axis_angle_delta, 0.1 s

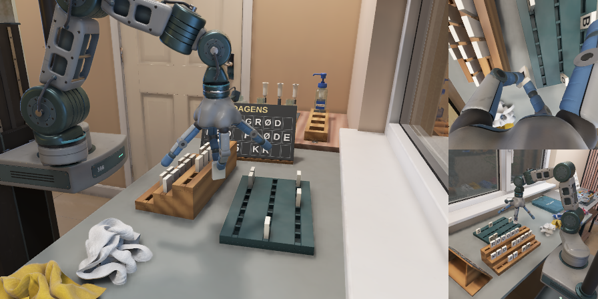R 535 -69 153, 2 8 -100, 52 -85 -6, 6, tips 0 -12 157, 126 0 136, 0 13 159, -127 0 135. Base. Camera 718 -806 449, -21 92 -33, 97 23 1

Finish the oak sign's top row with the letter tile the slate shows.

position: -3.2 1.4 0.1; rotation: 0.03 -0.07 1.00 20.0; gripper: 0.0; thumb: 0.0 0.7 -0.3; index: 0.0 0.0 0.0; middle: 0.0 -1.0 -0.5; ring: 0.0 0.0 -0.1
base: 0.0 0.0 0.0
